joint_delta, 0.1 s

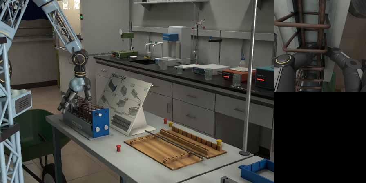R joints 2 34 -32 129 52 30 150, 514 -224 117, 9 8 -99, -68 73 0, 1, tips 0 -14 175, 30 105 172, 0 11 177, -30 105 172. Torso joints 608. Base. Camera -1214 -828 621, 96 16 -23, 16 -99 0

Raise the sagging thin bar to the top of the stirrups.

R541480524509532509449499t500511495i500494503m500483492r500503498 B500500500
